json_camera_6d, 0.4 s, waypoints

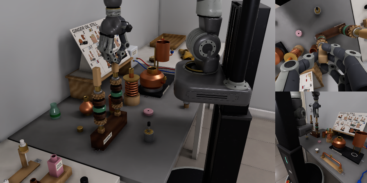R -95 -146 1071, 0 90 45, -76 29 -58, 20, tips 0 -18 175, 30 9 175, 0 25 178, -30 10 175. Base. Camera 1477, 0 -90 -44
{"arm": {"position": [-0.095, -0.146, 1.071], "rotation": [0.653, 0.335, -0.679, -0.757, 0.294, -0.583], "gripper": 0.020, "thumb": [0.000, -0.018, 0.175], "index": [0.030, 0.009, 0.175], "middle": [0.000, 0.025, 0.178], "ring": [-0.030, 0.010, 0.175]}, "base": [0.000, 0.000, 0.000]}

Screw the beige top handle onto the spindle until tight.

{"arm": {"position": [-0.094, -0.146, 1.070], "rotation": [-0.084, 0.445, -0.892, -0.996, -0.026, 0.080], "gripper": 0.005, "thumb": [0.000, -0.009, 0.172], "index": [0.030, 0.012, 0.176], "middle": [0.000, 0.013, 0.176], "ring": [-0.030, 0.012, 0.176]}, "base": [0.000, 0.000, 0.000]}
